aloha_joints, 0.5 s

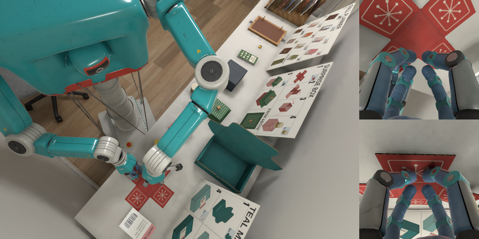R joints 36 12 -51 91 20 -76 -12, 464 -6 18, 42 24 -88, 19 92 34, 15, tips 0 -14 123, 15 0 123, 0 14 123, -14 0 123. L joints 84 28 -95 76 -89 54 94, 520 46 95, 12 -21 -97, 87 49 0, 15, tips 0 14 123, 14 0 123, 0 -15 123, -14 0 123. Torso joints 503. Base. Camera 575 76 856, -29 21 -93, 41 91 8
[1.469, 0.492, -1.651, 1.332, -1.547, 0.935, 1.646, 0.12, 0.000, 0.014, 0.123, 0.014, 0.000, 0.123, 0.000, -0.015, 0.123, -0.014, 0.000, 0.123, 0.620, 0.208, -0.895, 1.580, 0.347, -1.321, -0.210, 0.12, 0.000, -0.014, 0.123, 0.015, 0.000, 0.123, 0.000, 0.014, 0.123, -0.014, 0.000, 0.123, 0.503, 0.000, 0.000, 0.000]

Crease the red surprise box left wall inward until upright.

[1.519, 0.458, -1.673, 1.298, -1.505, 1.058, 1.965, 0.12, 0.000, 0.014, 0.123, 0.014, 0.000, 0.124, 0.000, -0.014, 0.123, -0.014, 0.000, 0.123, 0.615, 0.206, -0.900, 1.555, 0.348, -1.309, -0.212, 0.21, 0.000, -0.025, 0.128, 0.026, 0.000, 0.128, 0.000, 0.014, 0.123, -0.015, 0.000, 0.123, 0.503, 0.000, 0.000, 0.000]
